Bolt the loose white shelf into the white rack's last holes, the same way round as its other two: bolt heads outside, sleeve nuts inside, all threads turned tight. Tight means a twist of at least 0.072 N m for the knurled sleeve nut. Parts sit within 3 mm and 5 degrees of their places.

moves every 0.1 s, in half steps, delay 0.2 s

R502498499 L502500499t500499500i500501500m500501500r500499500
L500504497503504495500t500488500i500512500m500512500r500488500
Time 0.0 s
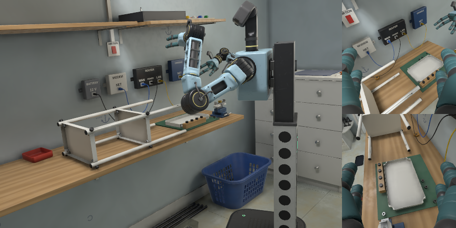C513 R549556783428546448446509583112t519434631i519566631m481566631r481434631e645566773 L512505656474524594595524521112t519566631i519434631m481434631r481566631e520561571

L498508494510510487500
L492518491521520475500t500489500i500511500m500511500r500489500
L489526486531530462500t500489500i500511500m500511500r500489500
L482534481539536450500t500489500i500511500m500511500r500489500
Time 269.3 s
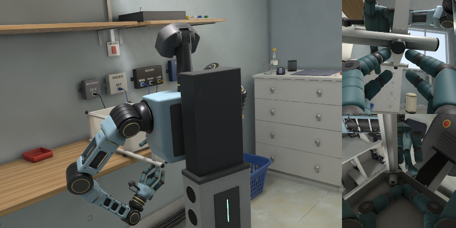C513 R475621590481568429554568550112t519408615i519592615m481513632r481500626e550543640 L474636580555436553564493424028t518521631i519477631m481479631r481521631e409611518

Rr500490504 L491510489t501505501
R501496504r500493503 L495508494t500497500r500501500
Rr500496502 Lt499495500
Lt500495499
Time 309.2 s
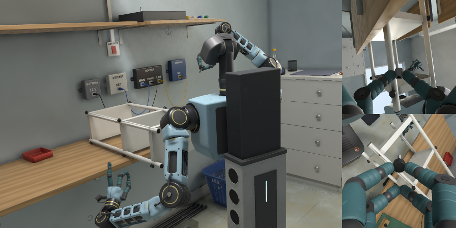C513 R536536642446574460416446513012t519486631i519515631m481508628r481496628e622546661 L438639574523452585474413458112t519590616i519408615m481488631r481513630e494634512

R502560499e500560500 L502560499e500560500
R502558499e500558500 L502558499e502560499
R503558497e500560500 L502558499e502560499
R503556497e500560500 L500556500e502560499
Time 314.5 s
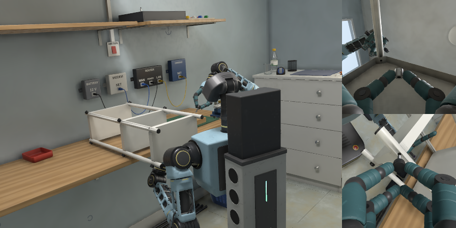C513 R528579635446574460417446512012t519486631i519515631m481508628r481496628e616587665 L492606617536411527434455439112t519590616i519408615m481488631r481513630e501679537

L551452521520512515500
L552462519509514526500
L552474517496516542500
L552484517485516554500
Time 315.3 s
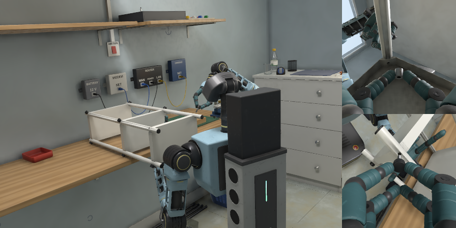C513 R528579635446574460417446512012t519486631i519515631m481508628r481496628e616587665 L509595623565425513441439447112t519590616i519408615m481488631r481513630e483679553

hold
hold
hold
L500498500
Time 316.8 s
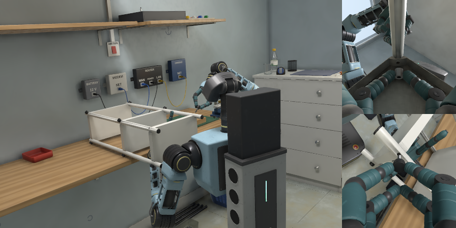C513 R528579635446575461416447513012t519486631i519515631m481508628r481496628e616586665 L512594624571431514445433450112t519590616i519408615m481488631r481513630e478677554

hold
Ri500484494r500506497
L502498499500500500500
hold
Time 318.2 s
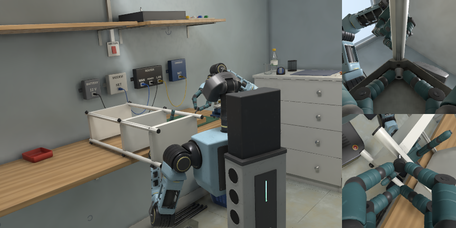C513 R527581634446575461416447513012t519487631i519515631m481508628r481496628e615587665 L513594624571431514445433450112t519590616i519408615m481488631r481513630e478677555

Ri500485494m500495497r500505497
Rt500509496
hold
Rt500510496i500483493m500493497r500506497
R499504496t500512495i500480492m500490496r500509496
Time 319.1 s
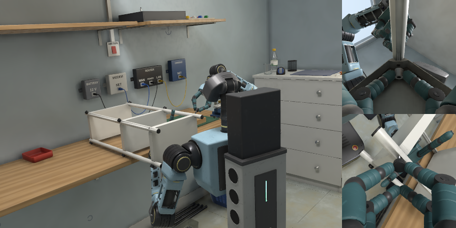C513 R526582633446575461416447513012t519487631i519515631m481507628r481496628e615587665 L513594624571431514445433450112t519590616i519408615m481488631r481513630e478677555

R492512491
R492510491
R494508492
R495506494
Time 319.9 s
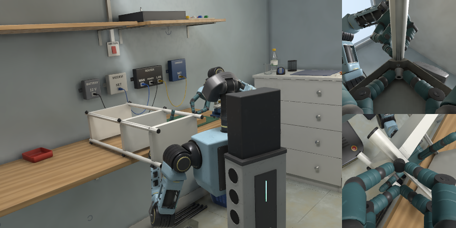C513 R524585631446575461416447513012t519487631i519515631m481507628r481496628e614588665 L513594624571431514445433450112t519590616i519408615m481488631r481513630e478677555

R502500496500502503500 L499500498
R503500495501502507500 L499498498
L500496500
R502500496499502506500
L504494502
hold
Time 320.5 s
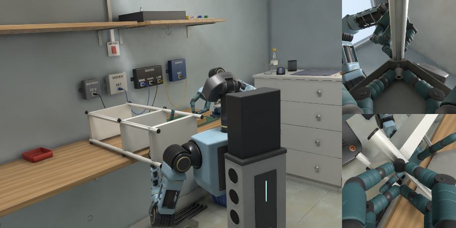C513 R524585631444573461418444513012t519487631i519515631m481507628r481496628e616589665 L513593624571431514445433450112t519590616i519408615m481488631r481513630e477677556

L504494502
L504494502
L504494502
R503500497497504497500
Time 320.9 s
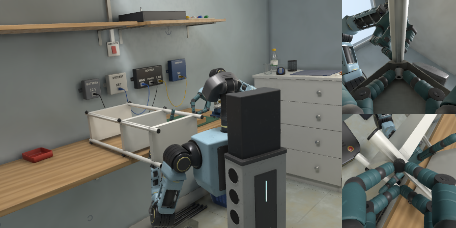C513 R524585631443573461418444514012t519487631i519515631m481507628r481496628e616589666 L513593625571431514445433450112t519590616i519408615m481488631r481513630e477677556

R507502496477532478500e511482491
R512504493455562457500 L502498499
R517504489435588440500
R519502485427602430500
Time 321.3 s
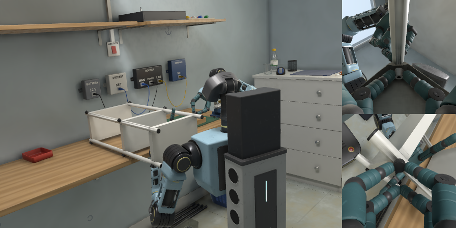C513 R524586631444573461417449523012t519487631i519515631m481507628r481496628e617587665 L513592625571431514445433450112t519590616i519408615m481488631r481513630e477677557

R517500483422606427500e512462480
R515496480424608426500e511460478
R511492478421608425500e509462477
R508490478421608425500t500512495i500480491m500491496r500509495e505464478
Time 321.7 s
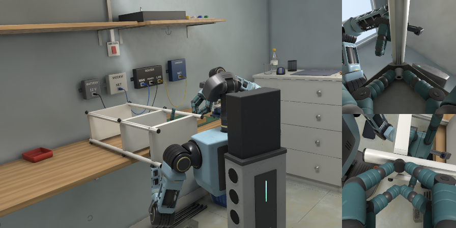C513 R527586629451577459439504579012t518487631i519515631m481507628r481496628e619581662 L514592625571431514445433450112t519590616i519408615m481488631r481513630e477677557

R503488479421608425500
R501486479422608427500
R495484481424608426500
R492484484424608426500e508470478 L502498499
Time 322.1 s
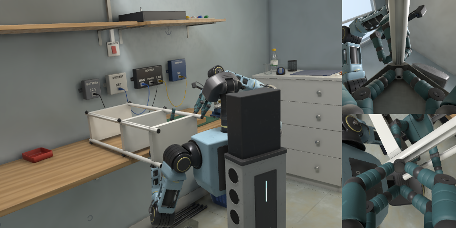C513 R528585626456577453492548587012t518487631i519515631m481507628r481496628e620576658 L514592625571431514445433450112t519590616i519408615m481488631r481513630e477677557

R489484486421608425500e508470475
R487484490421610425500
R483484496421610425500
R483486498421608425500
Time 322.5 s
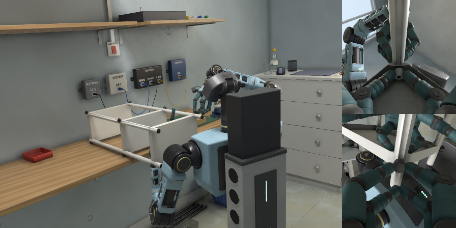C513 R527582623456572446563567538012t518487631i519515631m481507628r481496628e621572655 L514592625571431514445433450112t519590616i519408615m481488631r481513630e477677557

R481488502422608427500e512472474
R481490505422608427500e514472470 Lr500499502
R482494510422608427500e516470466 Lr500496502
R485496513422608427500 Lr500492501
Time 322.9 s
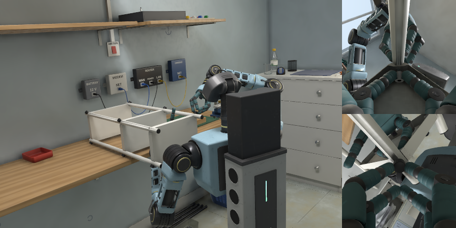C513 R524580623451566443587538469012t518487631i519515631m481507628r481496628e623568651 L514592625571431514445433450112t519590616i519408615m481490630r481513630e477677557

R487500516421608425500i500479490m500490495r500510495 Lr500491500
R488502517421610425500e514482476 Lr500488498
R491506518421610425500e513494487 Lr500487495
R497508518422610427500e513502497
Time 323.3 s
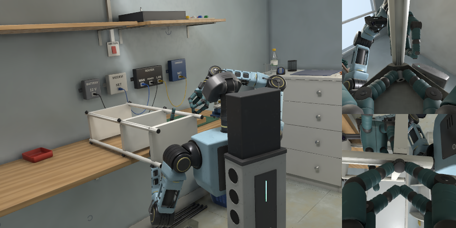C513 R521580626444563446558483420012t518487631i519515631m481507628r481496628e626564646 L514592625571431514445433450112t519590616i519408615m481491629r481513634e477677557

R501510517422608427500e511506501
R504512515425602430500e510504500
R503510510444576448500e506502498
hold
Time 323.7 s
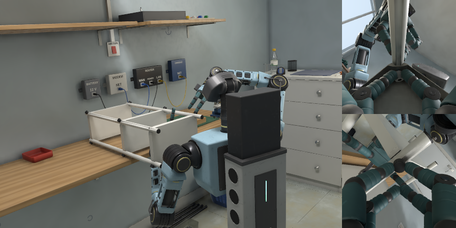C513 R520581629440564452502441419012t518487631i519515631m481507628r481496628e628564645 L514592625571431514445433450112t519590616i519408615m481490630r481511633e477677557

hold
R502500499496506495500
R502498499499502498500
hold
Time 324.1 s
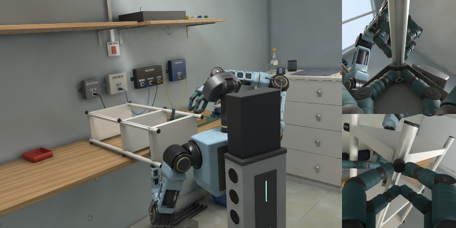C513 R521582630439566456471429435012t518487631i519515631m481507628r481496628e628564645 L514592625571431514445433450112t519590616i519408615m481489630r481511633e477677557

hold
R502498499
R503496500
L500500497
R506494501
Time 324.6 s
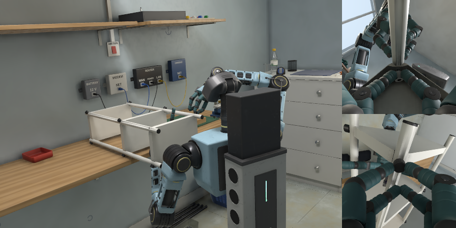C513 R521582630439566456470429436012t518487631i519515631m481507628r481496628e628564645 L514592625571431514445433450112t519590616i519408615m481489630r481510633e477677557

hold
hold
hold
hold
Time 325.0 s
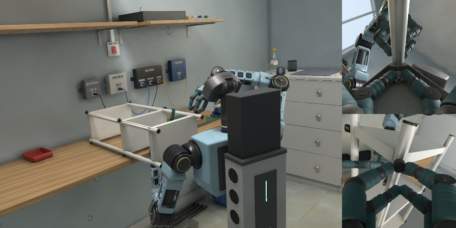C513 R521582630439566456470429436012t518487631i519515631m481507628r481496628e628564645 L514592625571431514445433450112t519590616i519408615m481489630r481510633e477677557

R499502496500502503500 L499502496508498488500
R496506493502498509500 L499504493516496479500
R495502488520472528500 L501504494516496479500
R496496485544438547500
R499490483564412562500
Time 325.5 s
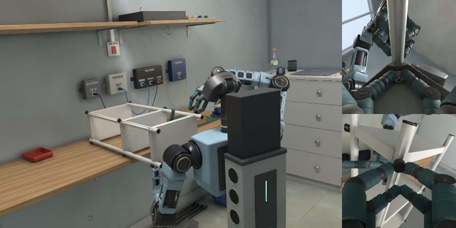C513 R521582630438564455475429434012t518487631i519515631m481507628r481496628e629565645 L513592625566425511441440446112t519590616i519408615m481489630r481510633e483678557

R500488482573398570500 L500500497503500497500
R505488481578394573500
R508490481579392575500e468528537
R510494481579392575500
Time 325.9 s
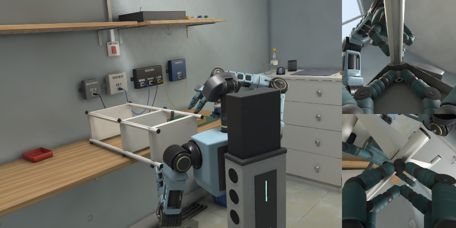C513 R521581627440561449525453415012t518487631i519515631m481507628r481496628e626571652 L513593624563423509439443445112t519590616i519408615m481489630r481510633e485679557

R513496481579392575500
R514500483578390573500
R517504486578390573500
R517506489579390575500e470520520
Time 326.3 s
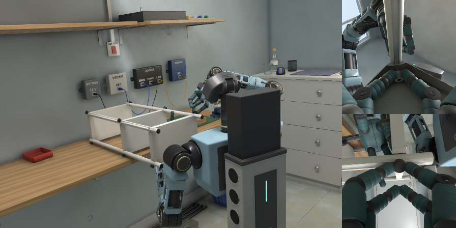C513 R523580624449563442581514444012t518487631i519515631m481507628r481496628e621575657 L513593624563423509439443444112t519590616i519408615m481489630r481510633e485679557

R519508492579392575500
R519512495579392575500
R518512500579392575500
R517514504580390572500
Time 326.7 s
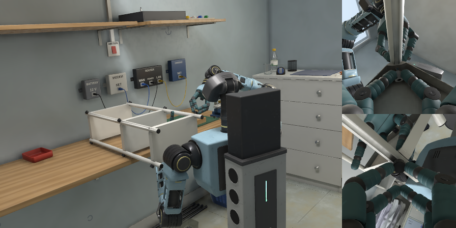C513 R526581623457570443581558510012t518487631i519515631m481507628r481496628e617578660 L513593624563423509439443444112t519590616i519408615m481489630r481510633e485679557

R514514507580390572500e481522515
R509514511580392572500e486522514
R506514513579392575500i499478490e491526515
R503512516579392575500e491528515
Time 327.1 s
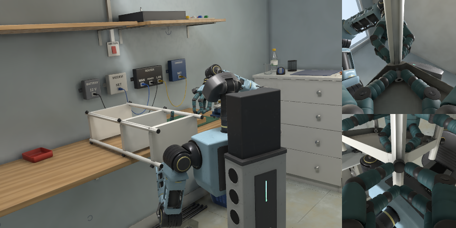C513 R528583624460576449539564565012t518487631i519515631m481507628r481496628e614581663 L513593624563423509439443444112t519590616i519408615m481489630r481510633e485679557

R498510517581392573500e493532516
R496508517581392573500e491534515
R493506516581392573500e490538516
R490504516580392572500e490542516
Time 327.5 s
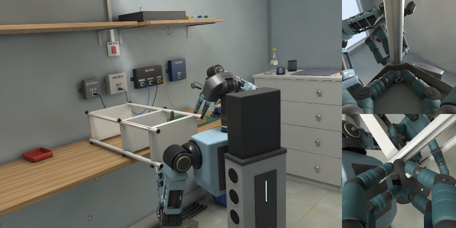C513 R528585627454579460464525590012t518487631i519515631m481507628r481496628e613586665 L513593624563423509439443444112t519590616i519408615m481489630r481510633e485679557

R486500514580392572500e487542516
R483496511581392573500e486542514
R484494508575396570500
R487494506556424552500
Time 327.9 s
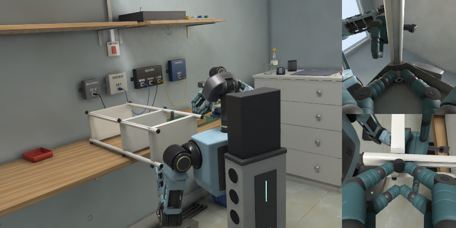C513 R526586630446576465421470554012t518487631i519515631m481507628r481496628e611592667 L513593624563423509439443444112t519590616i519408615m481489630r481510633e485679557

hold
R497498500514482514500
hold
hold
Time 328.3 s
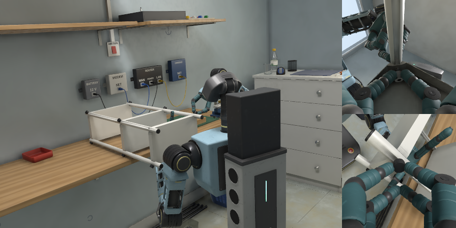C513 R524585631441572464420443517012t518487631i519514631m481507628r481496628e610597669 L513593624563423509439443444112t519590616i519408615m481489630r481510633e485679557

hold
hold
L502500496
hold
L503500495
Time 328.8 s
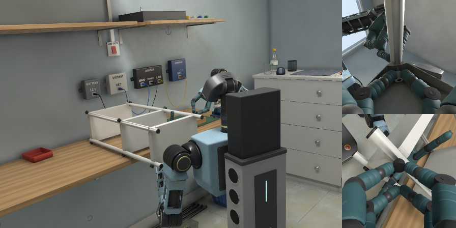C513 R524585631441572464420442516012t518487631i519515631m481507628r481496628e610597669 L513593624563423509439443444112t519590616i519408615m481489630r481510633e485679557

hold
hold
L503498497
hold
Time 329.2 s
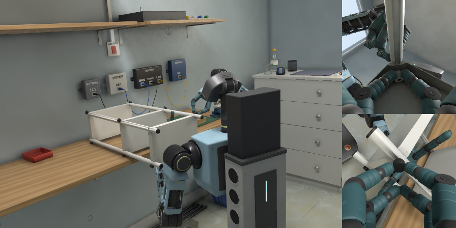C513 R524585631441572464420442516012t518487631i519514631m481507628r481496628e610597669 L513593624563423509439443444112t519590616i519408615m481489630r481510633e486679557

hold
hold
R500498500
L502498496
L503498495
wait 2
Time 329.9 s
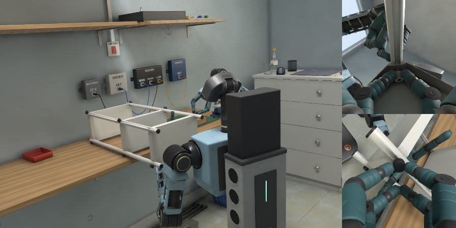C513 R524585631441572464420442516012t518487631i519514631m481507628r481496628e610597669 L513593624563423509439443444112t519590616i519408615m481489630r481510633e486679557

hold
Lm500496500r500502500
Lm500494500r500503500
Lm500492500r500504500
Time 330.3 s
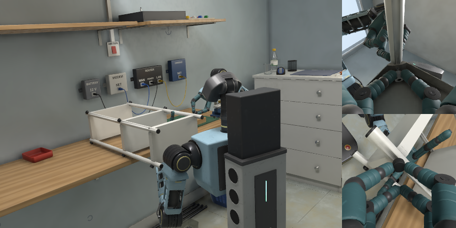C513 R524585631441572464420442516012t519487631i519514631m481507628r481496628e610597669 L514593624563423509439443444112t519590616i519408615m481488630r481511633e486679557

Lm500493499r500503500
L500500500m500499500r500501500
R499500498 Lm500504500r500499500
Lm500508501
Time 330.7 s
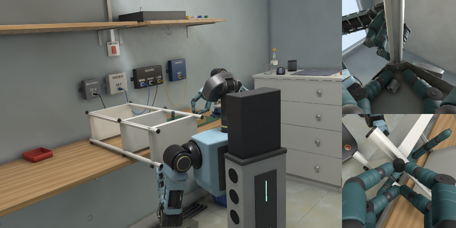C513 R524585631441572464420442516012t518486631i519514631m481507628r481496628e610597669 L514592624563423509439443444112t519590616i519408615m481482630r481515633e486679557

Lm500506501
Lm500502501r500500499
hold
Lm500498500
